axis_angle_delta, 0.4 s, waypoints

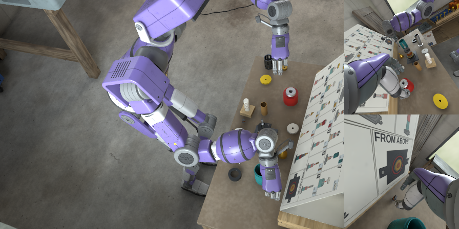R 536 -280 55, 1 -3 -100, 33 -94 3, 20, tips 15 22 124, 15 72 125, 6 43 75, -10 40 66. L 433 187 182, 1 0 -100, -26 97 0, 55, tips 15 -11 124, 24 -81 125, 6 -82 125, -10 -40 66. Base. Camera 709 -817 1527, -38 42 -82, 91 35 -23

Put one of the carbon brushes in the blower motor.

right position: 0.1 0.0 -2.7; rotation: -0.01 -0.35 -0.94 0.5; gripper: 1.3; thumb: 0.0 0.4 0.0; index: 0.0 -0.6 0.0; middle: 0.0 0.0 0.0; ring: 0.0 0.0 0.0
left thumb: 0.0 0.0 0.0; index: 0.0 0.0 0.0; ring: 0.0 0.0 0.0
base: 0.0 0.0 0.0
